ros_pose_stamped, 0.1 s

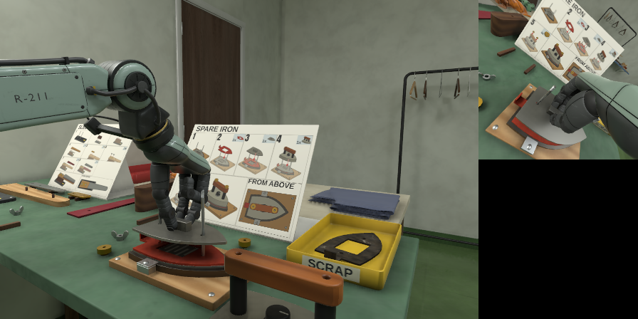R 612 -104 931, 0 0 -100, 99 -11 0, 10, tips 20 40 148, 30 70 150, 8 70 150, -13 52 67. Base. Camera 165 -450 1108, 89 44 -12, 44 -90 0
pose: {position: {x: 0.6125, y: -0.1037, z: 0.9309}, orientation: {x: -0.746, y: -0.666, z: 0.001, w: 0.001}}
gripper: {position: 0.0102}
thumb: {thumb_x: 0.0196, thumb_y: 0.0404, thumb_z: 0.1482}
index: {index_x: 0.0304, index_y: 0.0699, index_z: 0.1499}
middle: {middle_x: 0.0075, middle_y: 0.0696, middle_z: 0.1499}
ring: {ring_x: -0.0133, ring_y: 0.0519, ring_z: 0.0673}
base: {forward: 0.0000, left: 0.0000, turn_left: 0.000}

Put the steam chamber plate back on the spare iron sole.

pose: {position: {x: 0.6122, y: -0.1034, z: 0.9119}, orientation: {x: -0.746, y: -0.665, z: -0.001, w: -0.001}}
gripper: {position: 0.0000}
thumb: {thumb_x: 0.0217, thumb_y: 0.0628, thumb_z: 0.1397}
index: {index_x: 0.0285, index_y: 0.0582, index_z: 0.1457}
middle: {middle_x: 0.0077, middle_y: 0.0574, middle_z: 0.1445}
ring: {ring_x: -0.0133, ring_y: 0.0513, ring_z: 0.0675}
base: {forward: 0.0002, left: 0.0000, turn_left: 0.000}
